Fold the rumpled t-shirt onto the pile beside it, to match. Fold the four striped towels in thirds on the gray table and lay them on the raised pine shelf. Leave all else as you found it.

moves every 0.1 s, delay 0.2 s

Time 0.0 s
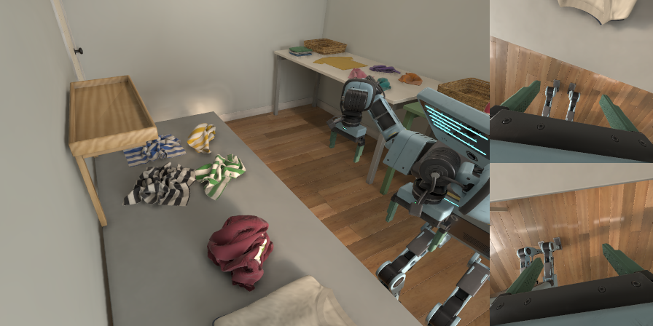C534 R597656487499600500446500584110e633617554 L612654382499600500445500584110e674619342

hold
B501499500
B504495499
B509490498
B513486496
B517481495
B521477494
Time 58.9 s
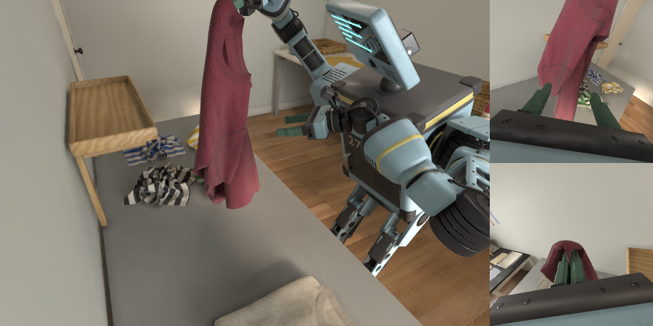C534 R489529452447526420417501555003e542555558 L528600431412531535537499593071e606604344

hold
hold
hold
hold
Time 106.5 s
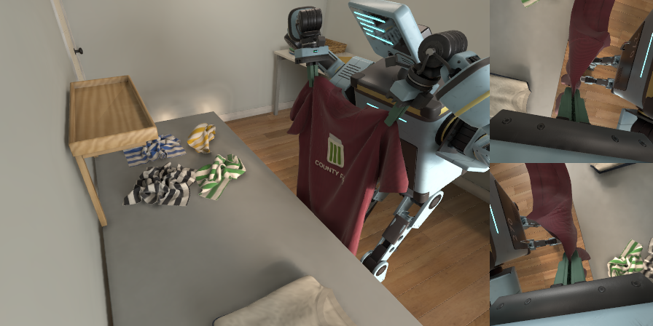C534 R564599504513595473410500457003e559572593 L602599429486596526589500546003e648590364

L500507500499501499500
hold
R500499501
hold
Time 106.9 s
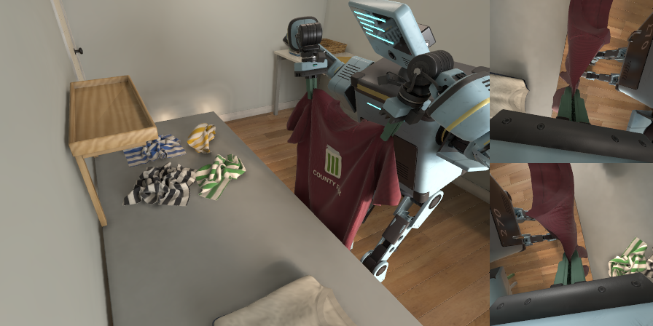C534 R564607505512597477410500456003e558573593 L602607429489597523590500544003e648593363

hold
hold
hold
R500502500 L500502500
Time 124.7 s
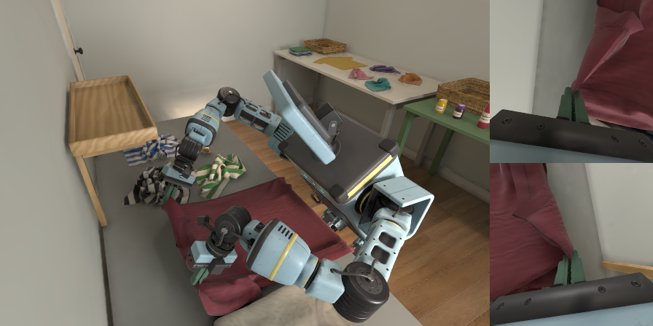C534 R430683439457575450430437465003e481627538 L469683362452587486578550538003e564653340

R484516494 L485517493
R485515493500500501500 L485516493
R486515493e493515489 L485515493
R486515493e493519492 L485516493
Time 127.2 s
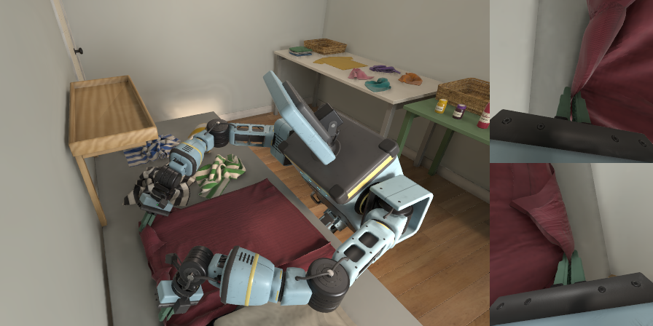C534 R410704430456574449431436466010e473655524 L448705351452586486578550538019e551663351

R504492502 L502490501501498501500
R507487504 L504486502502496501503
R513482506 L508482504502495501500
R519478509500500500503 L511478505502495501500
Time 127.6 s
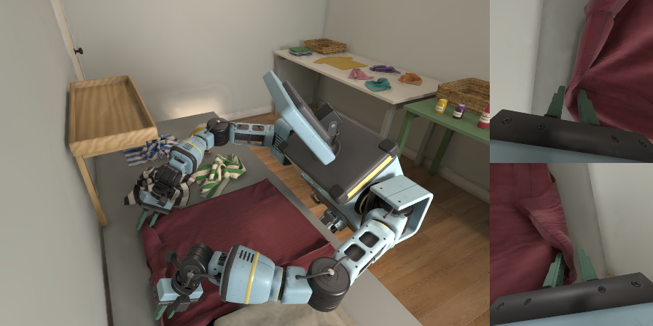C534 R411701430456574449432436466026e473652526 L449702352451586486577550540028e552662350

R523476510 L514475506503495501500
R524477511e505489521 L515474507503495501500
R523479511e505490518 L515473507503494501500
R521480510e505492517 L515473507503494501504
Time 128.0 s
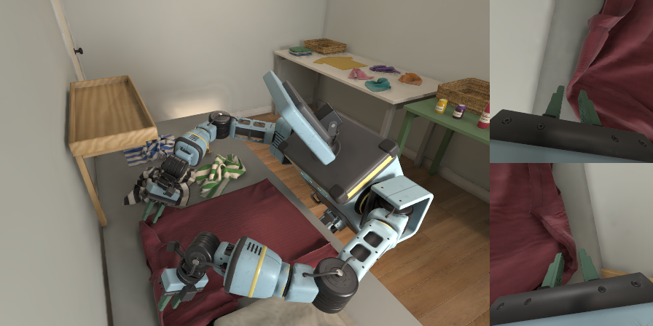C534 R419692434455574449432435466029e475647534 L454692354451586485572550548028e555657347

R520484509499501498500 L516474507505490501500
R519486508498503495503 L516474509507485500500
R517486509498503494500 L517471511507483499500e502482501
R516487509498503494500 L518470513507483499500e501481502
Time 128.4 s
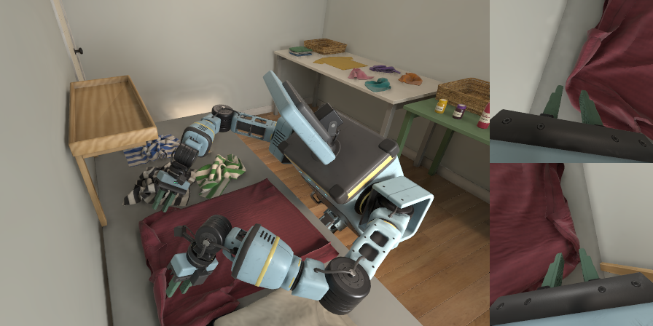C534 R428684439456574449430436468030e477643541 L460680357451586484564548560032e558653345

R516487510498503494500 L519467515507482500500e502481502
R516489509498503494500 L520468517508483500500
R514487510498503494500 L520465518508483500503
R515489510498503494503 L520466519508483499500
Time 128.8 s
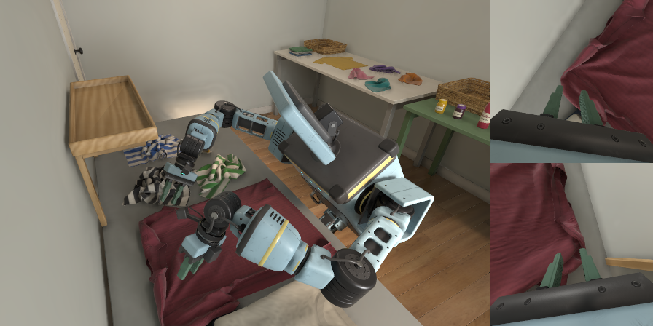C534 R435678443460576449423442473032e479641546 L468667363455587481546540579032e559645346

R514489511498503494500 L520465520507483499500
R514489511498502494504 L520466520507482499500
R514490512498503494500 L519467520508482500500e499475511
R514491512498503495500 L518468520508483500500e504469511
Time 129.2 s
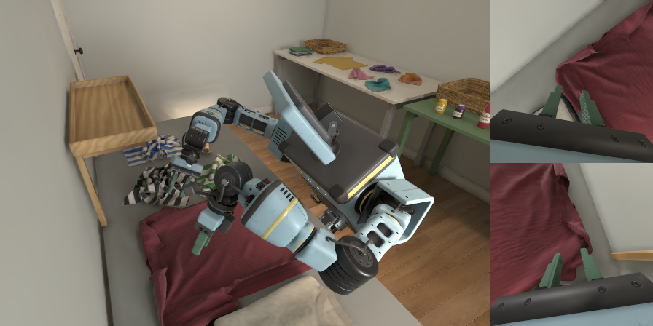C534 R441673448465578448417448478036e481639551 L477652372460590481524530592035e558636349

R514491512498503495500 L518469519507483499503e504472512
R514491512498503494500 L517472518507483499500e500479513
R515491513498503494503 L515475517508483500500e499483512
R515491514498503494500 L513478515508482500500
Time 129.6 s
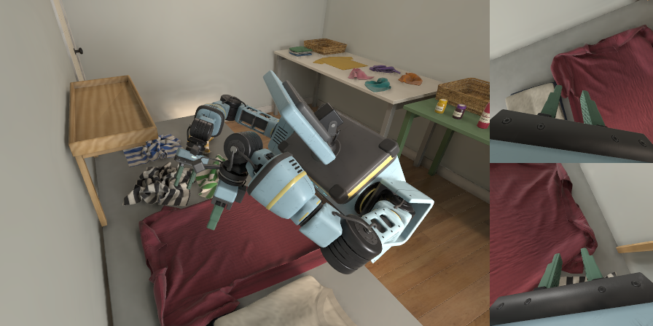C534 R448669453469579447413454483036e484639557 L485638381465592481499520598038e559625354

R515492514498503494500 L511481513508482500500
R515492514498503494500 L509485510507483500500
R516493514498502494500 L506490507507483499503e505486507
R516493516498503494500 L504494505507484500500e506486505
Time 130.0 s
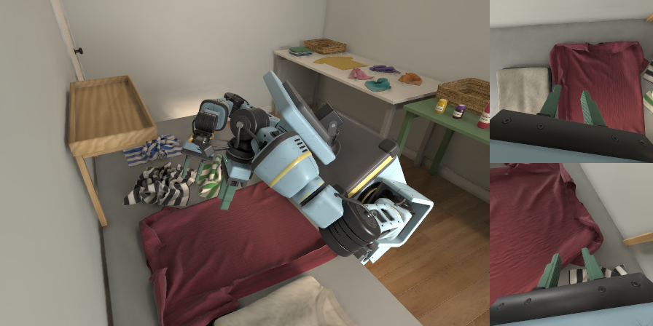C534 R454666459474580446408462489039e487639563 L490629387470594484473508596038e558620359

R516493518498507494500 L502497503505490500500
R516494520499511494500
R515494522499513494500
R514494525499513494500e512507517 L500500500
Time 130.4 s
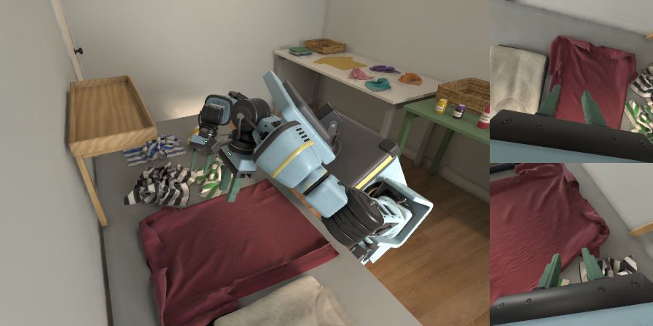C534 R461663466476581446405470497039e492640570 L492627389473595486456500590041e560616360

R514495528499512493500
R513495530499513493500
R513494532499513494500
R513495534499513494500
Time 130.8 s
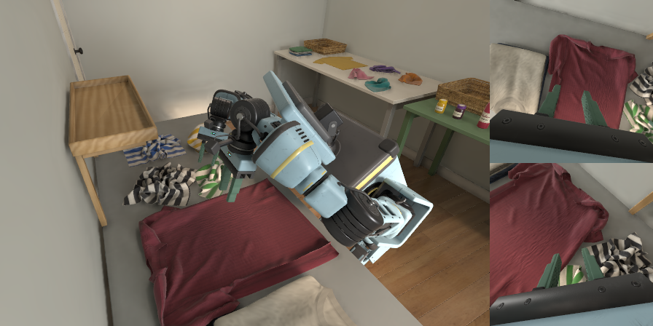C534 R467661478474582449403479516039e498643578 L492627389473595486456500590041e560617360

R513496536500513493500
R513496537500512493500
R513496538499512494500
R513497539499513494500
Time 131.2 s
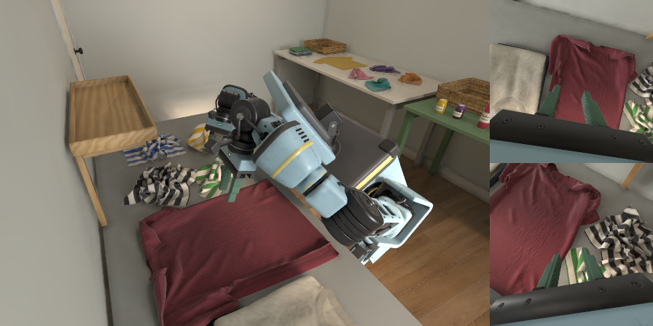C534 R472658493472584454407489535039e506648587 L492627389473595486456500590041e560617360

R513497540499513493500
R512497537500512493500
R508498523500508496500
R503500508
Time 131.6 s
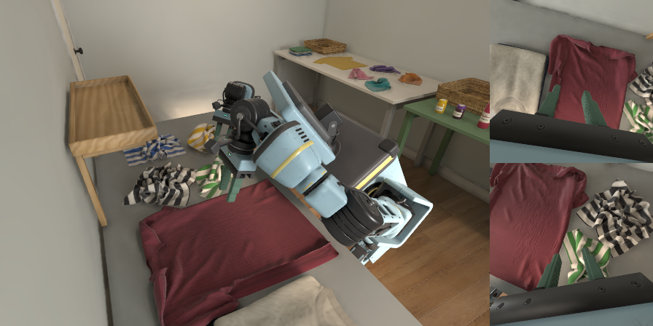C534 R478657510472586457415498552039e515656593 L492627389473595486456500590041e560617360

hold
hold
hold
hold
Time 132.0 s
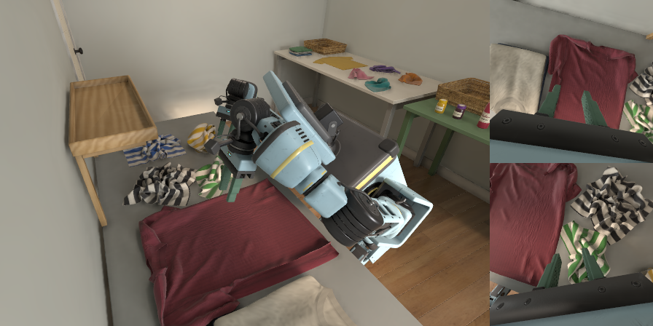C534 R479657514472587459417500556039e516657594 L492627389473595486456500590041e560617360

hold
hold
R499500500
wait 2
R499501501500501500500
R499501501499501499500
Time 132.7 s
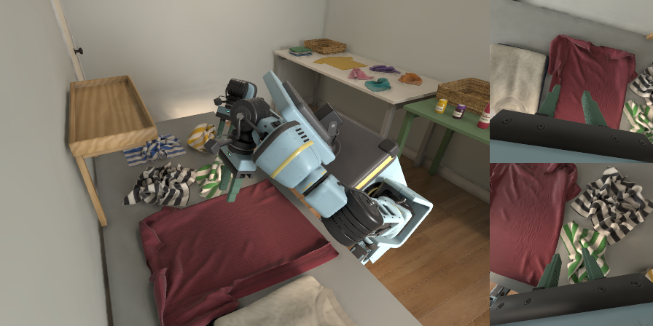C534 R479657514472587459417500556039e516657594 L492627389473595486456500590041e560617360

R499501501499501499500
R499501500499501500500
R499502500499502500500
R498502500
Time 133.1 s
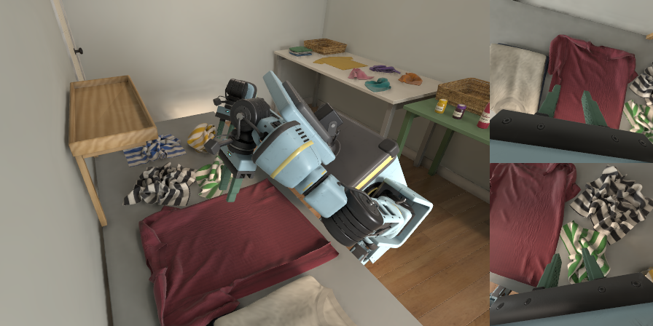C534 R478657514472586458418501557039e516658594 L492627389473595486456500590041e560617360

R498502500499501500500
R498502500499501499500
R498502500499502499500e498505499 Le499500500
R498502499499502500500e498505499
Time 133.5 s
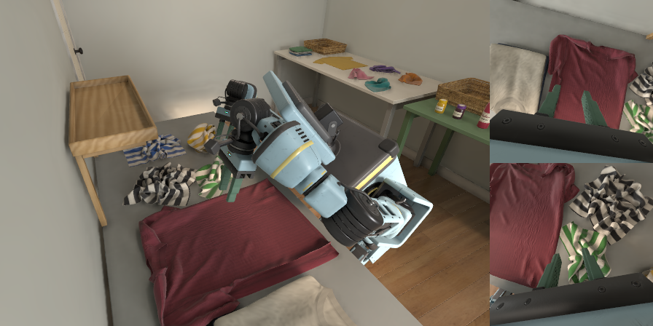C534 R478658514471586458419502559039e517658595 L492627389473595486456500590041e560617360

R498502499498502500500e497506499 Le500499500
R498503499e499505499
R497503499498501499500e498505499 Le500500500
R497503497498502499500e498504498
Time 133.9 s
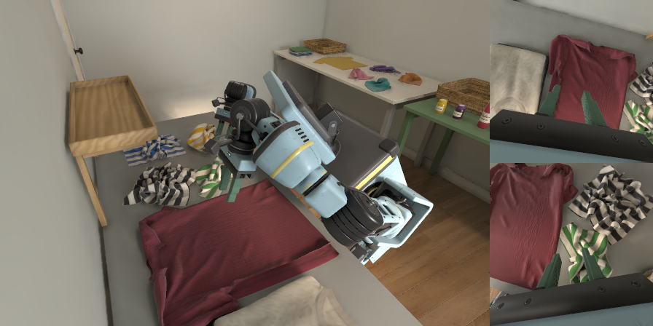C534 R477659514471585457421504561039e516660594 L492627389473595486456500590041e560616360

R497502497e496504498 Le500501500
R498503497499501499500e496505497
R498502496498501499500e496504497
R498503495e496505498
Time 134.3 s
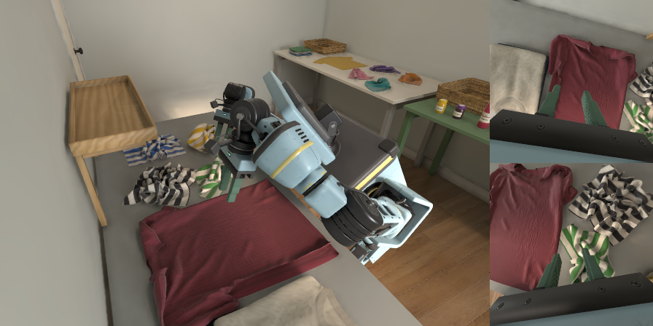C534 R476660513471585455422506563039e515662593 L492627389473595486456500590041e560617360

R498503494499500500500e496504498
R498502494498500500500e495504496
R498502494e494505496
R498502493499500499500e494503497
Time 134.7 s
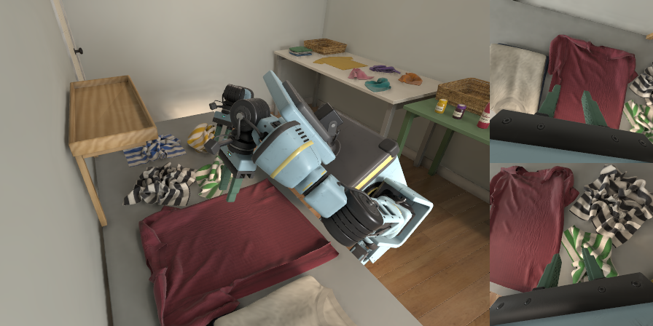C534 R475661511471584454423508563039e513664592 L492627389473595486456500590041e560616360

R498502492e493501496
R498501492499500500500e493501495
R498501491e493503496
R499501491e493499495
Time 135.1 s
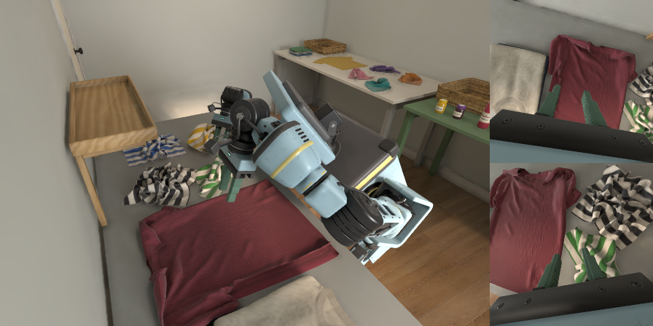C534 R474662508472583453423510563039e510665590 L492627389473595486456500590041e560617360

R499500491500499500500e492500495
R499500491e493499496
R498500491e493499496
R499500492500499501500e494497495
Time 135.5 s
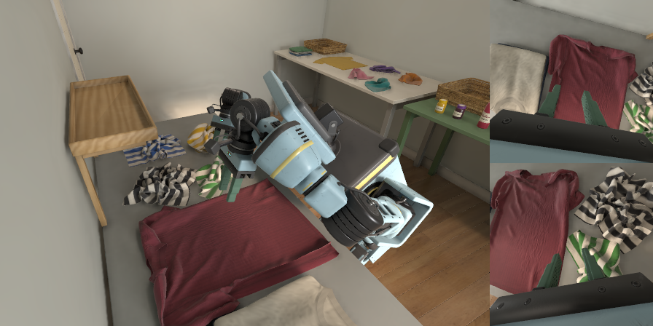C534 R473662504472583452423510563039e507665588 L492627389473595486456500590041e560617360

R499500492501499501500e493497495
R499500492e494495496
R499499492501500501500e494495496
R499499493e495494496
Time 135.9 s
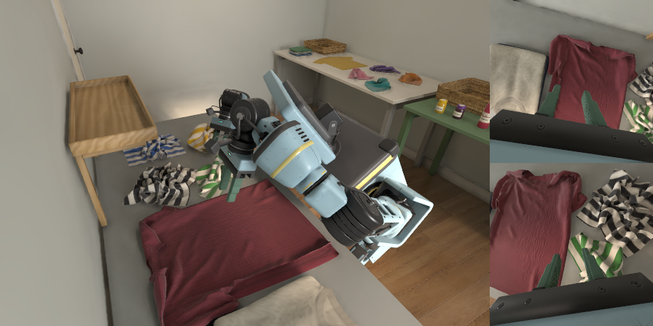C534 R473662501472583453422509562039e504663586 L492627389473595486456500590041e560617360

R500499493501499501500e495494496
R500500494501499501500e495495495
R499499494502500501500e495494497
R499499495e496493497
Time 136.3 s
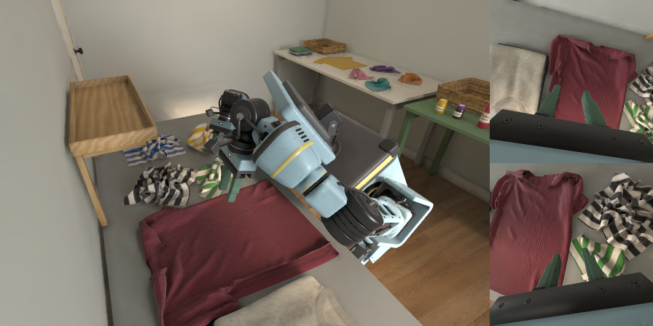C534 R473662498471584454422507562039e502661584 L492627389473595486456500590041e560617360

R499499496501500501500e497494497
R500500496501500502500e498494498
R500499496501500502500e498494498
R499499497501500501500e498494499
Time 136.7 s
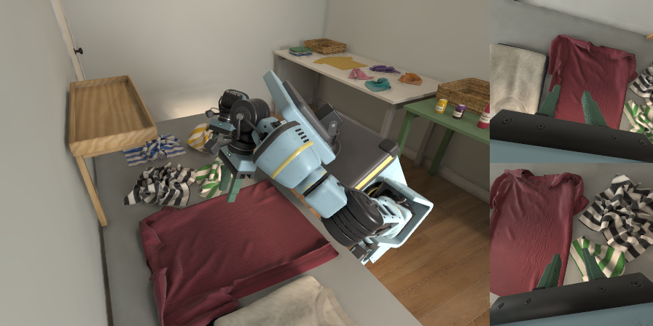C534 R472662496469584456422504562039e500658583 L492627389473595486456500590041e560617360

R499499498502500501500e497495498
R499499498e497495499
R500499498e499496499
Re499497499
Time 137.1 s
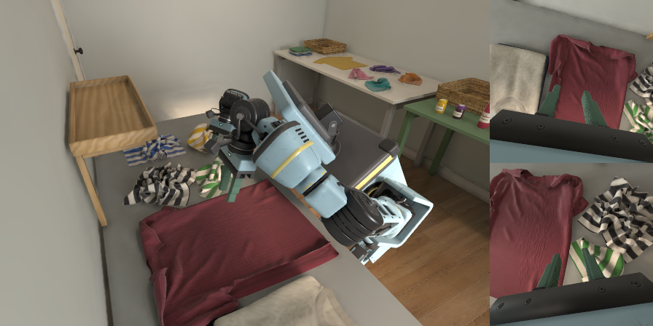C534 R472661495468585458422501562039e499656582 L492627389473595486456500590041e560617360

R500500499501501501500
hold
Re500496499
hold
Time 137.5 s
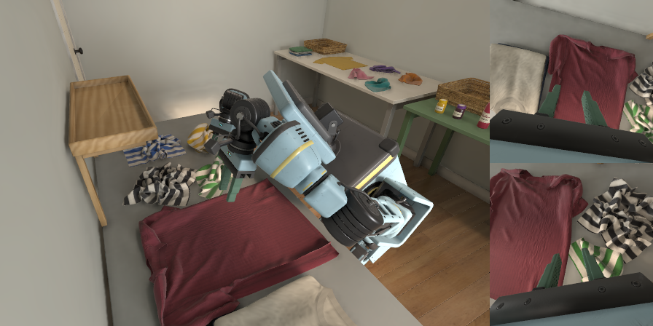C534 R472661494467585459422500563039e499656581 L492627389473595486456500590041e560616360

R500499500
hold
hold
R498501485500501500500
R496503471500502500500e476495476
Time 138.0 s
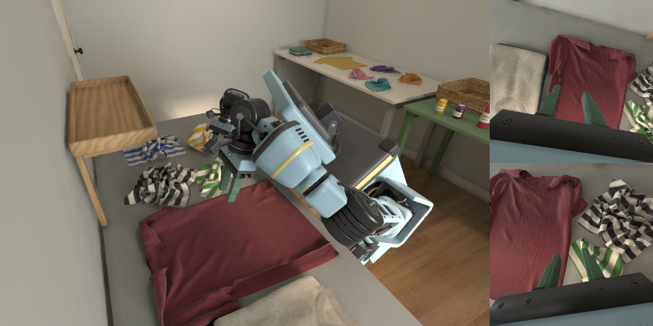C534 R472661494467585459422500563039e499655581 L492627389473595486456500590041e560616360

R495504465500503500500
R495504467500503500500
R495505468500503500500
R494506468500503500500
